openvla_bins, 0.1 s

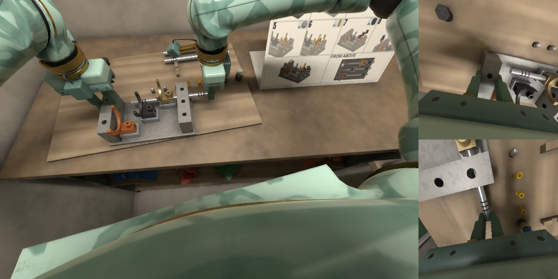R 4 -139 459, -1 41 91, -14 -90 40, 12. L -273 -94 415, 0 40 91, 99 -13 6, 30. Base. Camera 1253, 0 -41 -91

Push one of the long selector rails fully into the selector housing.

118 129 127 128 128 128 1 128 128 128 128 128 128 45 128 128 128
